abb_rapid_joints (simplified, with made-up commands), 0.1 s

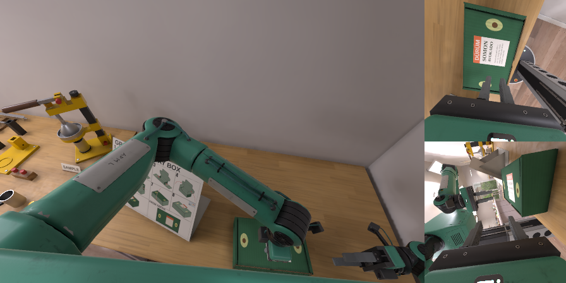R joints -38 44 17 102 130 -96 -18, 249 -369 1048, -6 99 -10, 1 -10 -100, 60. L joints 73 -9 -107 108 70 -82 30, 273 -158 1045, 0 0 -100, -100 2 0, 20. Torso joints 868. Base. Camera 132 2 1658, 67 5 -74, 7 -100 0
T_ROB_R: MoveAbsJ [-37.7,44.1,17.4,101.7,130.2,-95.6,-18.0], v10, fine, tool0;
T_ROB_R: g_MoveTo 59.7;
T_ROB_L: MoveAbsJ [73.4,-9.1,-106.8,108.3,69.6,-82.2,30.0], v10, fine, tool0;
T_ROB_L: g_MoveTo 19.8;
Set_torso [868.2];
Set_base [0.0,0.0,0.0];

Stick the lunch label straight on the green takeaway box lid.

T_ROB_R: MoveAbsJ [-37.7,44.1,17.4,101.8,130.1,-95.5,-18.0], v10, fine, tool0;
T_ROB_L: MoveAbsJ [74.3,-7.6,-107.2,112.0,68.4,-83.3,32.2], v150, fine, tool0;
T_ROB_L: g_MoveTo 59.8;
Set_base [0.2,0.1,0.0];
